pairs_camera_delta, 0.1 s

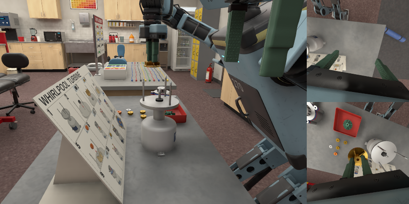R -5 -167 751, -1 95 32, 60 26 -75, 21. L 123 -57 255, -1 95 32, -4 32 -95, 110. Base. Camera 375, 1 -95 -32

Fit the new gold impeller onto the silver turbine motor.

R: position x=+11 y=+20 z=-55 rotation rx=-0.3 ry=-0.1 rz=+0.1 grip=-10 | L: position x=+0 y=+0 z=+0 rotation rx=+0.1 ry=+0.0 rz=+0.1 | base forward=+0 left=+0 turn_left=+0.0
